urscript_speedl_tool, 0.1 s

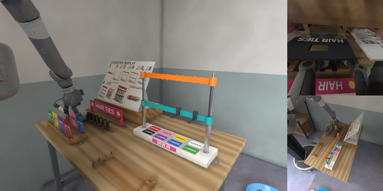R -365 351 869, 15 95 26, -75 -6 66, 15, tips 0 -20 176, 30 124 157, 0 18 178, -30 125 157. Base. Camera 375, 0 25 97, 100 1 0

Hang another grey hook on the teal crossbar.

speedl(in_tool([0.000, 0.000, 0.000, 0.00, 0.00, 0.00]), a=5)
rq_move(245)
set_thumb([0.000, 0.027, -0.001])
set_index([0.000, 0.000, 0.000])
set_middle([0.000, -0.025, 0.000])
set_ring([0.000, 0.000, 0.000])
set_base([0.000, 0.000, 0.00])
